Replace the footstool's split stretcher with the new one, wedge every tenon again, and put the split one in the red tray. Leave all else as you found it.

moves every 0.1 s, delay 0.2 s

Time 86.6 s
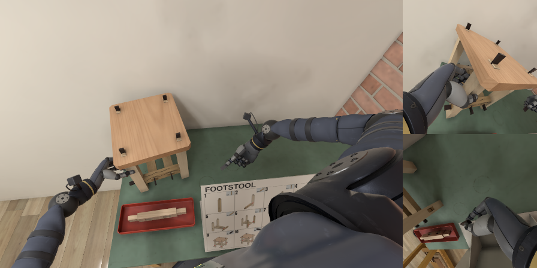C552 R531668347422540451521589540000t515538625i517554626m507545563r490542556l478542551e607576316 L436653336585543531534501406030t515476624i521432626m504431625r487431622l472436609e410617220 E468552

Re501503497
Re502509492
Re503513488
Re502515486
Re501517485
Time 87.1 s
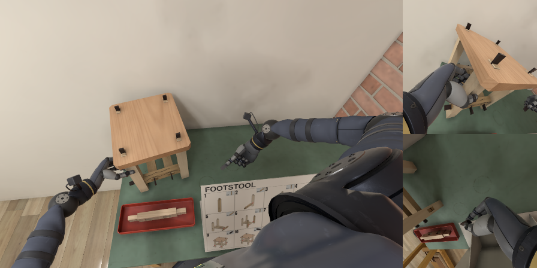C552 R531668347422540451521589540000t515538625i517554626m507545563r490542556l478542551e607578314 L436653336585543531534501406030t515476624i521432626m504431625r487431622l472436609e410617220 E468552

Re500519484
Re499521483
Re497522481
Re495524480
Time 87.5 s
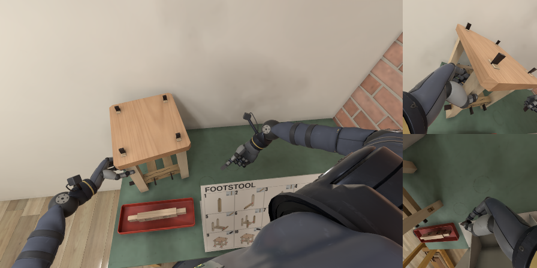C552 R531668347422540451521590540000t515538625i517554626m507545563r490542556l478542551e608587306 L436653336585543531534501406030t515476624i521432626m504431625r487431622l472436609e410617221 E468552

Re493525480
Re490527479
Re487527479
Re484528479
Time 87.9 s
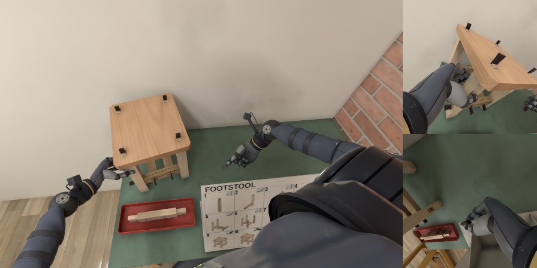C552 R531668347422540451521590540000t515538625i517554626m507545563r490542556l478542551e606595300 L436653336585543531534501406030t515476624i521432626m504431625r487431622l472436609e410617221 E468552

Re480527480
Re479525482
hold
hold
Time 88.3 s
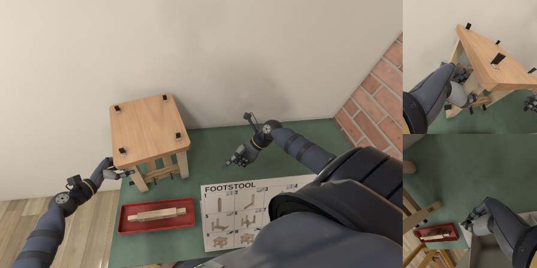C552 R531668347422539451521590540000t515538625i517554626m507545563r490542556l478542551e599606291 L436653336585543531534501406030t515476624i521432626m504431626r487431622l472436609e410617221 E468552

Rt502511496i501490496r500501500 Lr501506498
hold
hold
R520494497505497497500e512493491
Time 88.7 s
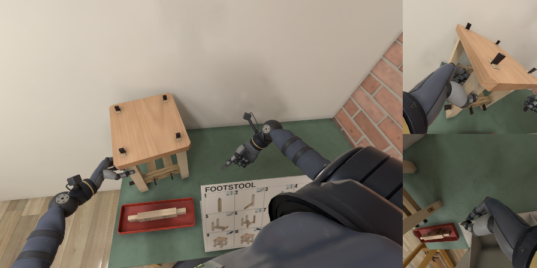C552 R531668347422540451521589540000t515538624i516554626m507545563r490543556l478542551e596610288 L436653336585543531534501406030t515476624i521432626m504431625r488431622l472436609e410617221 E468552

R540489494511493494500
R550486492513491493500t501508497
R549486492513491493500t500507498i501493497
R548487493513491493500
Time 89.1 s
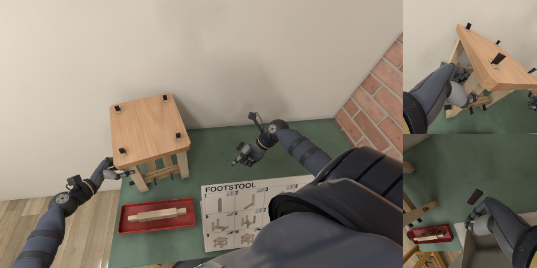C552 R539666346426547451523585547000t516541623i517551625m507545563r490543556l478542551e602606285 L436653336585543531534501406030t515476624i521432626m504431625r488431622l472436609e410617220 E468552

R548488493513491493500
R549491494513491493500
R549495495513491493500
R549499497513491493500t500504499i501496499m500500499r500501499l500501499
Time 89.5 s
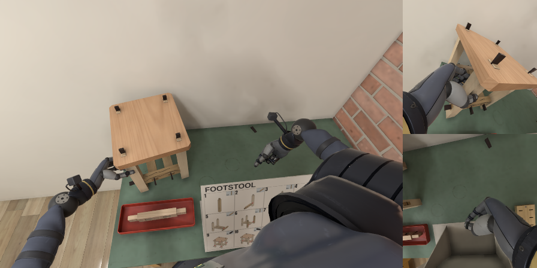C552 R560661343439563453523572566000t515541624i517551625m507545563r490543556l478542551e613596276 L436653336585543531534501406030t515476624i521432626m504431625r488431622l472436609e410617221 E468552

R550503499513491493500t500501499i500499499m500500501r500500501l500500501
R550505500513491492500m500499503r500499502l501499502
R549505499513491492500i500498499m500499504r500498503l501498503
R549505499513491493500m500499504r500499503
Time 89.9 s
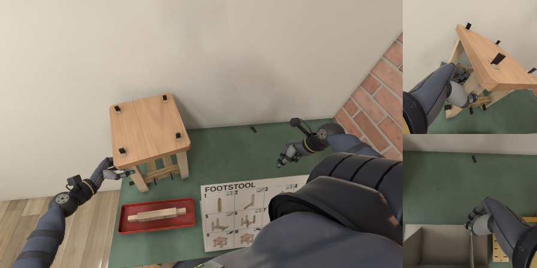C552 R582661343452578459520555581000t515541624i517552625m507545562r490543556l478542551e618590266 L436653336585543531534501406030t515476624i521432626m504431625r488431622l472436609e410617221 E468552

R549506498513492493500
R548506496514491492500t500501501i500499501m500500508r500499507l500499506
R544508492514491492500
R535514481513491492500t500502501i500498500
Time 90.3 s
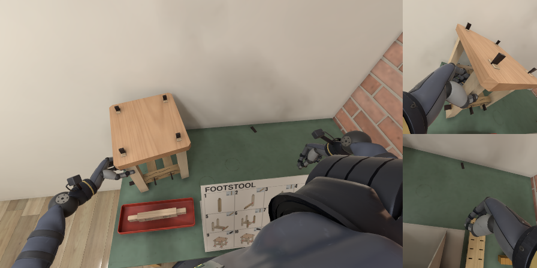C552 R604664343466589470514536592000t515540623i517552625m507544567r490542559l478540554e618588258 L436653336585543531534501406030t515476624i521432626m504431625r488431622l472436609e410617221 E468552

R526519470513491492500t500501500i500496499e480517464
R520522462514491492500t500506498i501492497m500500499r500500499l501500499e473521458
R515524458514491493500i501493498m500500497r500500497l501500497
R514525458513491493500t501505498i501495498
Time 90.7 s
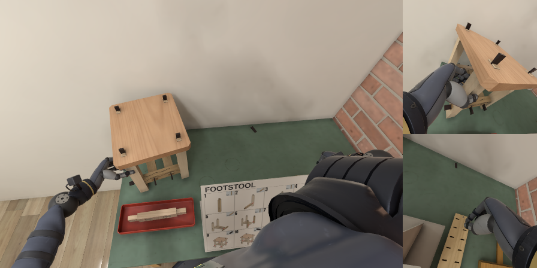C552 R621671334481597487503514599000t515540625i516552626m507544574r490541566l478539559e611594242 L436653336585543531534501406030t515476624i521432626m504431625r488431622l472436609e410617220 E468552

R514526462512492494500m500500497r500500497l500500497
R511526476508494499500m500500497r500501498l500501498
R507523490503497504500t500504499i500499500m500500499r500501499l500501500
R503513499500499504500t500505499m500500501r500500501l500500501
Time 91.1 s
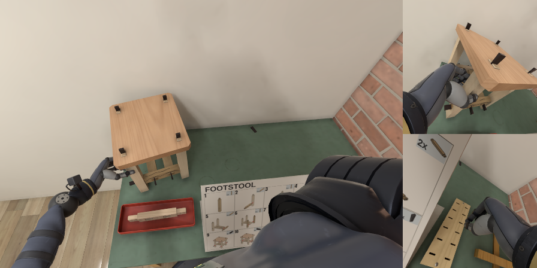C552 R627680320490599502492497600000t515539625i517549625m507544571r490540563l479539556e602599233 L436653336585543531534501406030t515476624i521432626m504431625r488431622l472436609e410617221 E468552

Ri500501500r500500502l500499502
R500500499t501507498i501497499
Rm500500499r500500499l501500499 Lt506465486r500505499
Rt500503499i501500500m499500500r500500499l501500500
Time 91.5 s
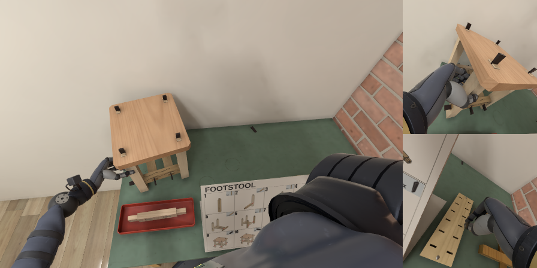C552 R629687317486599504490494599000t515539625i517551625m507544571r490541563l478540557e600603236 L436653336585543531534501406030t515476624i521432626m504431625r488431621l472436609e410617220 E468552

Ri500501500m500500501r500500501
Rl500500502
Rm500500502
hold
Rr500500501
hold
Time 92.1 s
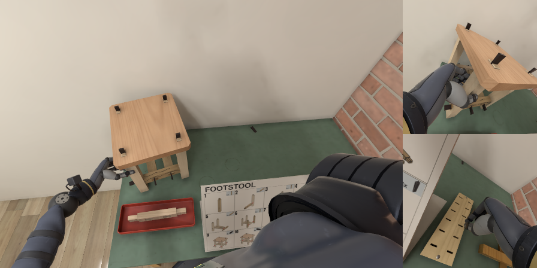C552 R629687317486599504490495599000t515539625i517550625m506544573r490541564l479539558e600603236 L436653336585543531534501406030t515476624i521432626m504431625r488431622l472436609e410617221 E468552

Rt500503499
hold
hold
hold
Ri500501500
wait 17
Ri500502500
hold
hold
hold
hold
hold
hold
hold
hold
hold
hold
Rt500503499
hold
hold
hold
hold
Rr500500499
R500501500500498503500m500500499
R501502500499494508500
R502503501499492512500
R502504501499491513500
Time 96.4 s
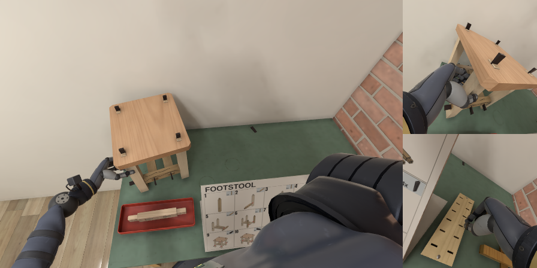C552 R629687317483598503488494599000t514538625i518550625m506544572r490541564l479539558e600603237 L436653336585543531534501406030t515476624i521432626m504431626r488431622l472436609e410617221 E468552

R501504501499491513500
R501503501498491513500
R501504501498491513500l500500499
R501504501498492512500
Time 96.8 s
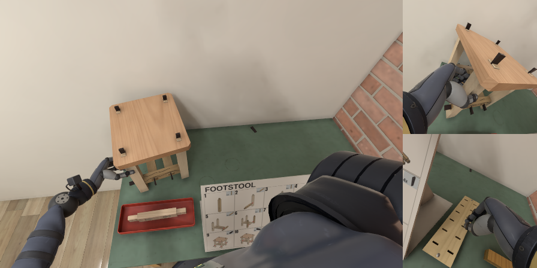C552 R628689317464593499476492597000t514538625i518550625m506544572r490541564l479539558e604605250 L436653336585543531534501406030t515476624i521432626m504431626r488431622l472436609e410617221 E468552

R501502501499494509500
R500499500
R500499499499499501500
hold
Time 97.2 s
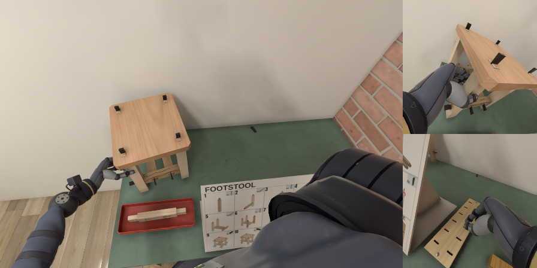C552 R628689318451587493468489594000t514538625i518550625m506544572r490541564l478539558e607603274 L436653336585543531534501406030t515476624i521432626m504431625r488431622l472436609e410617220 E468552

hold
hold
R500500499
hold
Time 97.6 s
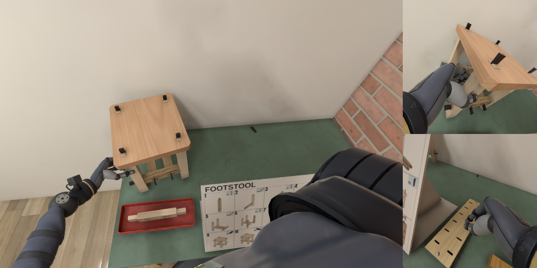C552 R628689318451587492468490594000t514538625i518550625m506544572r490541564l478539557e608602277 L436653336585543531534501406030t515476624i521432626m504431626r488431622l472436609e410617221 E468552

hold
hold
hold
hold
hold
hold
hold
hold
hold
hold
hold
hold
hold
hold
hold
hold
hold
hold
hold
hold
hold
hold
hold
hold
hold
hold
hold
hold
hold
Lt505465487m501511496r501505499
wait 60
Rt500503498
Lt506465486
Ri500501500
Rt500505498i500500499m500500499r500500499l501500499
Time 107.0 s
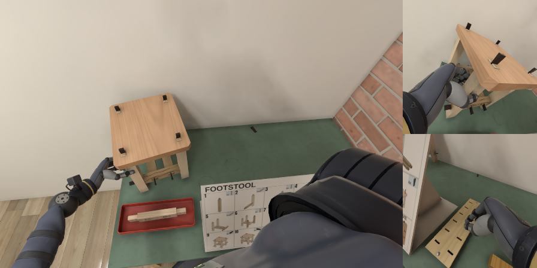C552 R628689318451587492468490594000t514538624i518550625m506544572r490541564l478539557e608603276 L436653336585543531534501406030t515476624i521432626m504431625r488431622l472436609e410617221 E468552

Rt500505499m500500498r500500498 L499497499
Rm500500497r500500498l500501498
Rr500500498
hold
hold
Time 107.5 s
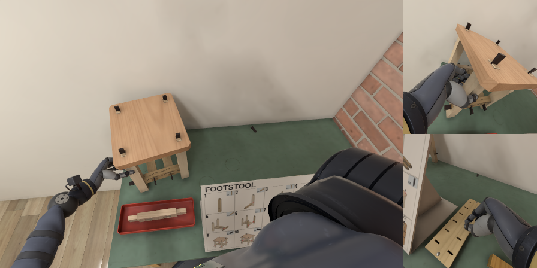C552 R628689318451587492468490594000t514538624i518549625m506544570r490541562l479540556e608603276 L436653336585543531534501406030t515476624i521432626m504431625r488431622l472436609e410617220 E468552

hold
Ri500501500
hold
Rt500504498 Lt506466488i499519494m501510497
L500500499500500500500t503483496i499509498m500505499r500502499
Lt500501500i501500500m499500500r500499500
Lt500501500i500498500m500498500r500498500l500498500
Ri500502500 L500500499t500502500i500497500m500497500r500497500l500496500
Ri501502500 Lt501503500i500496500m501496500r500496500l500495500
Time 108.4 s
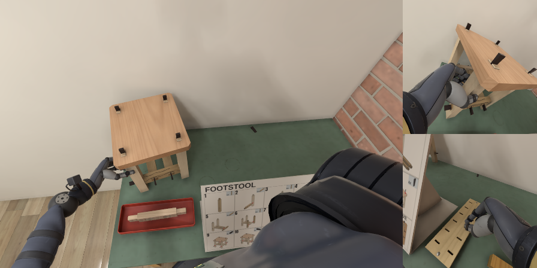C552 R628689318451587492468490594000t514538624i518549625m506544569r490541561l478540555e608603276 L436653336585543531534501406032t515478624i521431626m504431626r488431622l472436609e410617221 E468552

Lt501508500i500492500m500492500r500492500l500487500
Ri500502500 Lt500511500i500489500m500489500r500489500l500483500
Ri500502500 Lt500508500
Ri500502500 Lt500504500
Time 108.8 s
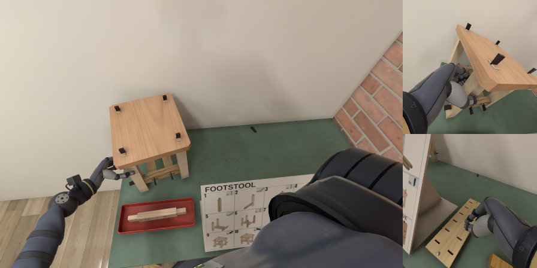C552 R628689318451587492468490594000t514538623i519549625m506544569r490541561l478540555e608603276 L436653336585543531534501406041t515482624i521426626m504426626r488426622l472429609e410617221 E468552

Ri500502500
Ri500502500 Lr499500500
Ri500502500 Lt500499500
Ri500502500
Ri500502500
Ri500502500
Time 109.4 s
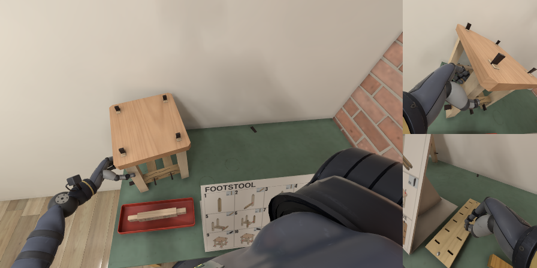C552 R628689318451587492468490594000t514538623i519549625m506544569r490541561l478540555e608603276 L436653336585543531534500406057t515489624i521417626m504417626r487417622l472415609e410617221 E468552

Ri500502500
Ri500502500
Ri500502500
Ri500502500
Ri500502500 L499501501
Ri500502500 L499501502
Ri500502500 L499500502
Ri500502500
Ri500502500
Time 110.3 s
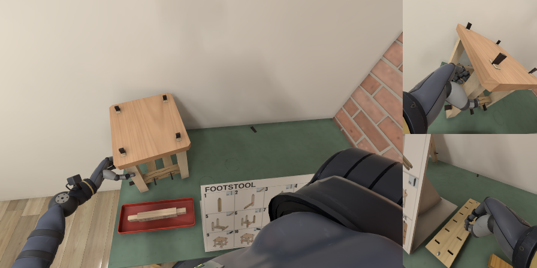C552 R628689318451587492468490594000t514538623i519549625m506544569r490541561l478540555e608603276 L436653336585543531534500406057t515489624i521417626m504417626r487417622l472415609e410617221 E468552

Ri500502500 L500500500
R501496502t500503499i500503500 L498499499
R503483510500500501500t500494500i499511502m500500501r500500501l501499501 L490496497
R505469518t500479501i498528503m500500504r500500502l500500502 L482492494
R505460523499500501500t500470500i499536501m500500505l500500503 L476489491
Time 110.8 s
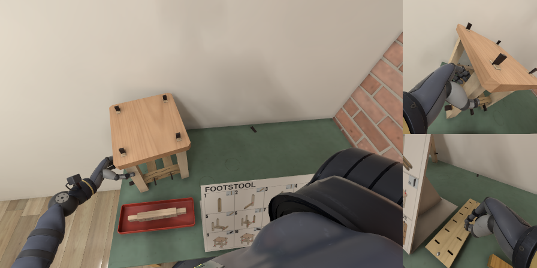C552 R628689318451587492468490594000t514538623i519549625m506544569r490541561l478540555e608603275 L436653336585543531534500406057t515489624i521417626m504417626r487417622l472415609e410617221 E468552

R505457526499500502500i498529499r500500502l500500502 L474487489
R499458530499500502500t500487499i498516497m500500502r500500502 L470482486498499504500
R489461532498500502500t500497500i498505498l500500501 L469477483494499510500
R478466532498500503500i499500499r500500502l500500501 L468473479491498514500
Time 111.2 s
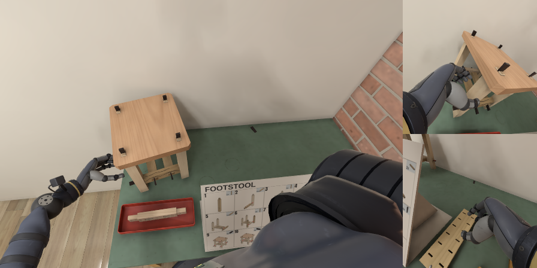C552 R630673328449586491467491594035t514512624i517580628m506544573r490541563l478540558e612599269 L426649333585543531535501406057t515489624i521417626m504417626r487417622l472415609e405614218 E468552

R470471531499500503500t501501501 L467472477490497515500
R467474531499500502500i500499500l501499501e502497498 L467472477490497515500
R467475531499500502500t501501500i500499500e503496502 L468473478490498515500
R467475532499500503500t500501500e503496507 L469473478490498516500
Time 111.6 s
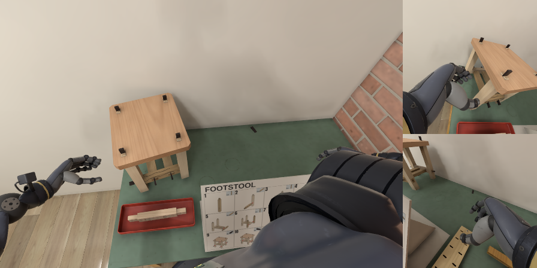C552 R622659341446584488467492594040t514509624i515584626m506544574r490541565l478540559e614596266 L412639325574561528538497408057t515489624i521417626m504417626r487417622l472415609e390602209 E468552

R466475533499500503500t500501500 L469473478489498516500
R466474533499500503500t500501500 L468472478489497516500
R466474532499500502500i500499500 L468473478490497516500
R464475527498500502500t500501500 L468473478490498516500
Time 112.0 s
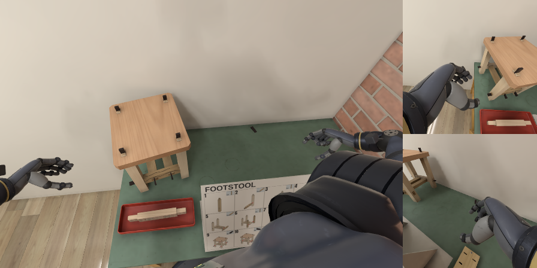C552 R608648354444582486467493594039t515510624i515583626m506544574r490541566l479539560e615594269 L398628315557580520543492410057t515489624i521417626m504417626r487417622l472415609e380588202 E468552

R461476523498500503500 L469473479490498515500
R456479514499500503500e501497505 L469473479490498515500
R452482505499500503500 L469474479490498516500
R450484498498500503500 L478482484492498511500
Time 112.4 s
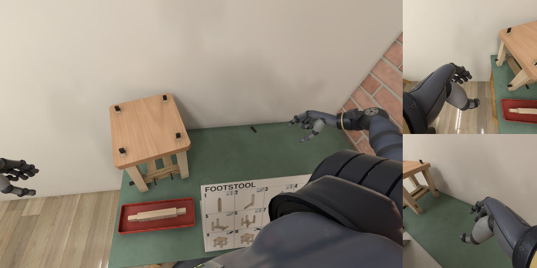C552 R592637366441579484467495594037t515511624i515583626m506544574r490541566l479539560e615593275 L383617305535593509549490413057t515489624i521417626m504417626r487417622l472415609e375577198 E468552

R450484497498500503500 L491492493496499505500
R450485498498500503500 L498499499
R450485499498500503500e501498505
R450485498498500503500e502496508
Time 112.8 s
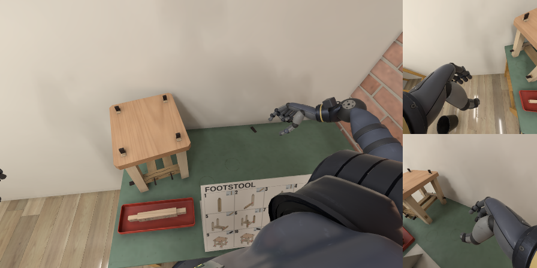C552 R568629367438576481467496594037t515511624i515582626m506544574r490541566l479539560e615593276 L374609298520598500553489416057t515489624i521417626m504417626r487417622l472415609e373571198 E468552

R450485497499500503500e501496511
R450485496499500503500
R450486494498500503500
R450489490498500503500
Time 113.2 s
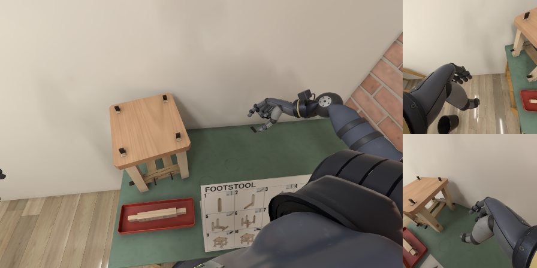C552 R549623366435573479467497594037t515511624i515582626m506544574r490541566l479539560e616591279 L374609298520598500553489416057t515489624i521417626m504417626r487417622l472415609e373571198 E468552

R450491487499500503500
R450492485499500503500
R450492484498500502500
R451492483498501502500
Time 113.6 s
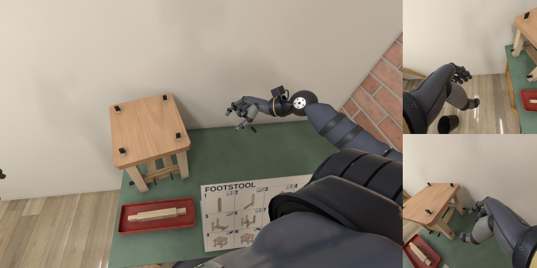C552 R525618361432570477467498594037t515511624i515582626m506544574r490541566l479539560e614590287 L374609298520598500553489416057t515489624i521417626m504417626r487417622l472415609e373571198 E468552

R451492484498501503500
R451492484498500503500
R451492484499500503500
R465495488
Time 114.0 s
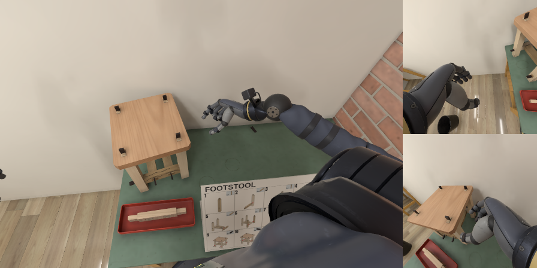C552 R506615355430567476467500595037t515511624i515582626m506544574r490541566l479539560e610594294 L374609298520598500553489416057t515489624i521417626m504417626r487417622l472415609e373571198 E468552

R485497495
hold
R502500500
hold
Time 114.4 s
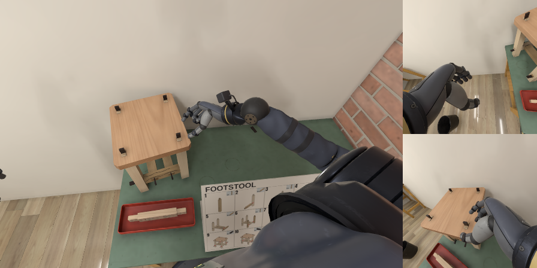C552 R492612351428565475467500595037t515511624i515582626m506544574r490541566l479539560e601602298 L374609298520598500553489416057t515489624i521417626m504417626r487417622l472415609e374571198 E468552

hold
hold
R500501500
hold
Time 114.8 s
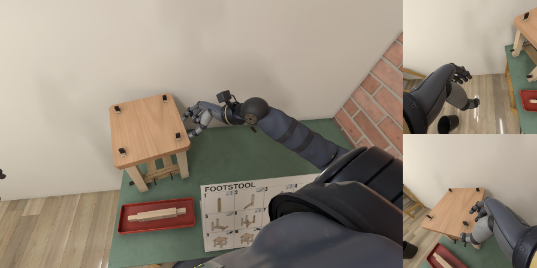C552 R491612351428565475467500595037t515511624i515582626m506544574r490541566l479539560e600602298 L374609298520598500553489416057t515489624i521417626m504417626r487417622l472415609e373571198 E468552

hold
hold
hold
hold
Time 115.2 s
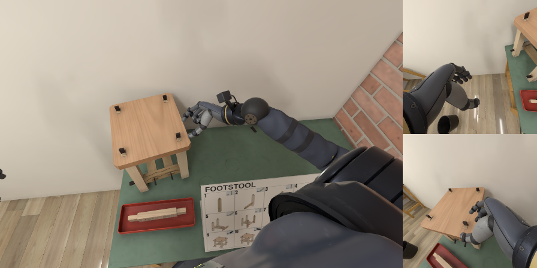C552 R492613351428565475467500595037t515511624i515582626m506544574r490541566l479539560e601602298 L374609298520598500553489416057t515489624i521417626m504417626r487417622l472415609e373571198 E468552

B500500496
R500500500 B500500490
L501500500 B500500483
B500500477
R501500501 L501500501 B500500471
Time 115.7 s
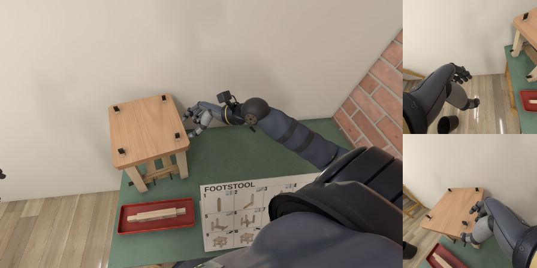C552 R492613351428565475467500595037t515511624i515582626m506544574r490541566l479539560e601602298 L374609298520598500553489416057t515489624i521417626m504417626r487417622l472415609e374571198 E468552

B500500466
R501500500 B500500460
B500500454
B500500449
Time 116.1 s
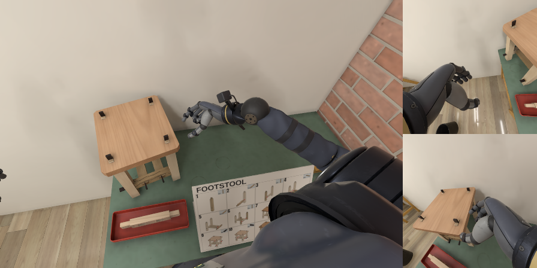C552 R492613351428565475467500595037t515511624i515582626m506544574r490541566l479539560e601602298 L374609298520598500553489416057t515489624i521417626m504417626r487417622l472415609e374572198 E468552

L501499501 B500500445
B500500440
R501500500 B500500435
B500500431
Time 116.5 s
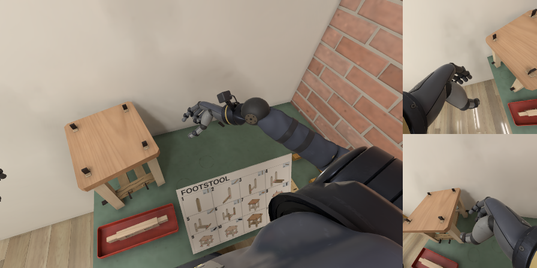C552 R492613351428565475467500595037t515511624i515582626m506544574r490541566l479539560e601602298 L374609299520598500553489416057t515489624i521417626m504417626r487417622l472415609e374572198 E468552

L501500500 B500500428
B500500424
B500500421
B500500419
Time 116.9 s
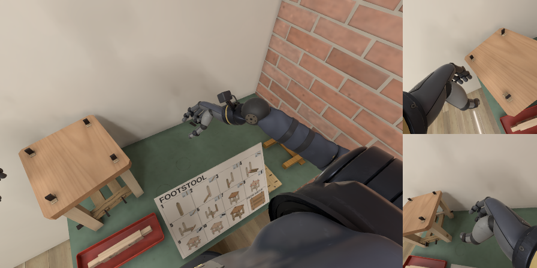C552 R492613351428565475467500595037t515511624i515582626m506544574r490541566l479539560e603601295 L374609299520598500553489416057t515489624i521417626m504417626r487417622l472415609e373572202 E468552

R501500500 B500500417
B500500415
B500500414
B500500413
